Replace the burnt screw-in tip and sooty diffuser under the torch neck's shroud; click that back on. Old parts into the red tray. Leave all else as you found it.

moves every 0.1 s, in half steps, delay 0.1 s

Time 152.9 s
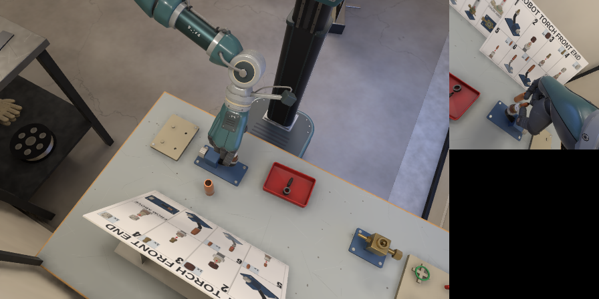C565 R504679329500600500461500408008t517531606i518563608m506543574r490540565l478540559e452604401

R501500502
R500500503
hold
hold
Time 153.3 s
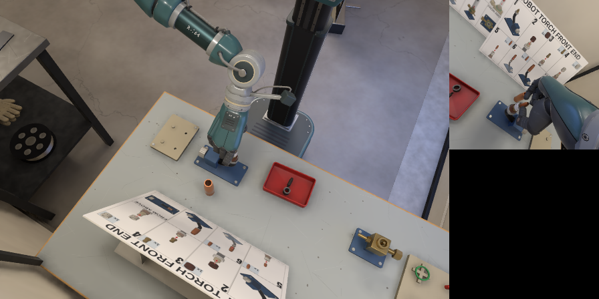C565 R504679329500600500460500408007t517531606i518563608m506543574r490540566l478540559e451604401

hold
Rt500505500i500495500
R503500500500502500500
Ri500495500
R503500500500504500500t501498500i501494500
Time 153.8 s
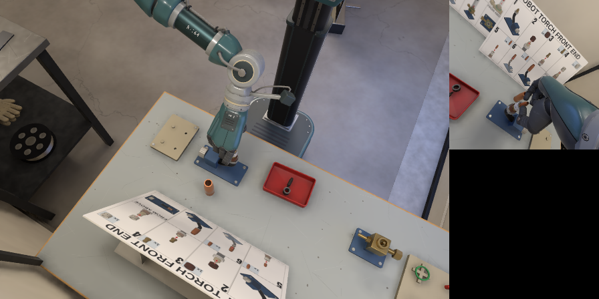C565 R504679330500600501460500408003t517534607i518560608m506543574r490540566l478540559e451604401

R503500500500504500500i501494500
R503500500500504500500t500498499i501494499
R503500500500504500500t500503498i500497498
R504498502500506500500t501511495i502491494m500500498r500500498l501500499
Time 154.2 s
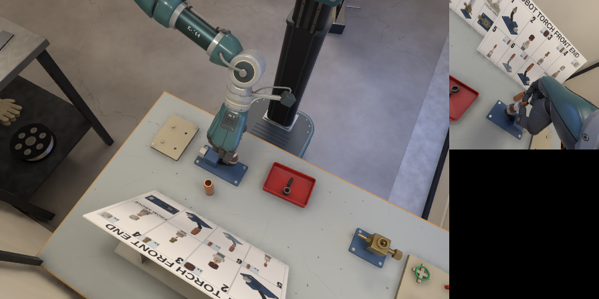C565 R504679329500600500457500410002t518531606i519554608m506543574r490540566l478540559e452604400

R504498502500510500500t502517491i503486489m500500497r500500497l501500497
R504498502498512501500t502518490i503484488m500500497
R506498501498520501500t502518490i503482487m500500497r500500497
R503498500500530500500t502518490m500500497r500500497l500500498
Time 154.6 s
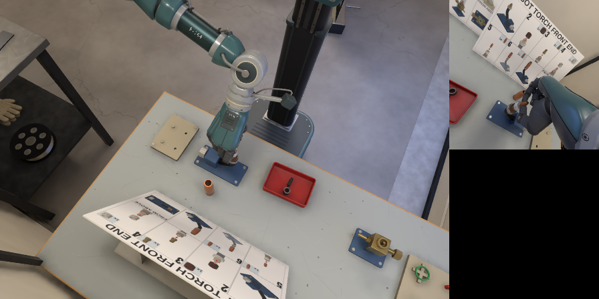C565 R504679330500600500451500413000t517534606i519554608m506543571r490540563l479540557e453605399

R501498502502534499500m500500497l500500498
R501498502501536502500m500500497r500500497l500501498e519502476
R501500502501536502500
R502500503501536502500t505519489m500500497r500501497l500501498
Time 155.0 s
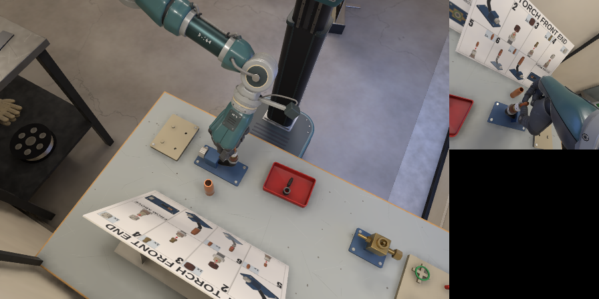C565 R504679330500600500431500428000t515535606i519554608m506543567r490540560l479540554e457606394

R501500504500534500500
R500500503500534500500
R501500502502536499500m500501498r500501498l500501498
R501500502503536500500e523510481
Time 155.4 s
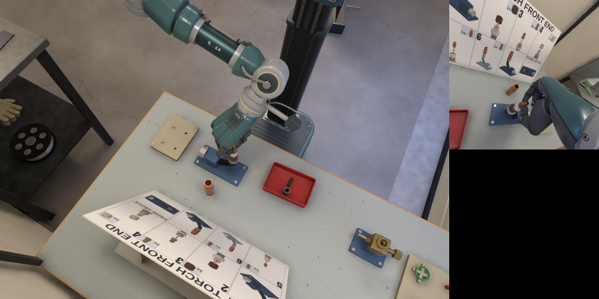C565 R504679330500600500415500447000t515535606i519554608m506543565r490541557l478541552e461609390

R502500503501536502500
R502500503500534500500t506519488m500501499r499502499
R502500503500534500500
R501500502500536500500e520510483
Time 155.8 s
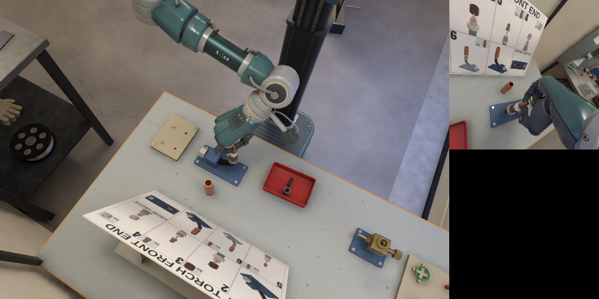C565 R504679330500600500405500470000t514535606i519554608m506545563r490543556l478542551e465612387

R501500502500536500500
R501500502502532499500e519500486
R503500500502522499500
hold
